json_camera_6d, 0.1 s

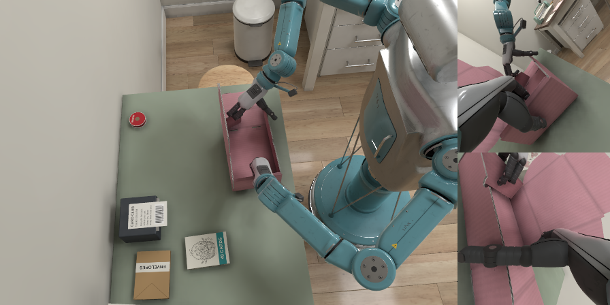R 45 -134 1287, -26 38 89, -75 50 -43, 72, tips 99 -18 81, 23 66 97, 5 71 103. L 85 79 1181, -18 34 92, 13 94 -33, 15, tips 14 -22 126, 17 -55 123, 6 -48 67. Base. Camera 1143, -4 -45 -89
{"right": {"position": [0.045, -0.134, 1.287], "rotation": [0.610, 0.777, -0.154, -0.748, 0.502, -0.434], "gripper": 0.072, "thumb": [0.099, -0.018, 0.081], "index": [0.023, 0.066, 0.097], "middle": [0.005, 0.071, 0.103]}, "left": {"position": [0.085, 0.079, 1.181], "rotation": [0.975, -0.062, 0.212, 0.130, 0.937, -0.325], "gripper": 0.015, "thumb": [0.014, -0.022, 0.126], "index": [0.017, -0.055, 0.123], "middle": [0.006, -0.048, 0.067]}, "base": [0.000, 0.000, 0.000]}

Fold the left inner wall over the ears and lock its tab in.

{"right": {"position": [0.046, -0.134, 1.294], "rotation": [0.610, 0.778, -0.153, -0.753, 0.508, -0.419], "gripper": 0.070, "thumb": [0.098, -0.019, 0.083], "index": [0.023, 0.066, 0.096], "middle": [0.004, 0.068, 0.103]}, "left": {"position": [0.083, 0.078, 1.178], "rotation": [0.970, -0.091, 0.224, 0.140, 0.966, -0.218], "gripper": 0.003, "thumb": [0.016, -0.038, 0.123], "index": [0.017, -0.057, 0.123], "middle": [0.006, -0.047, 0.066]}, "base": [0.000, 0.000, 0.000]}
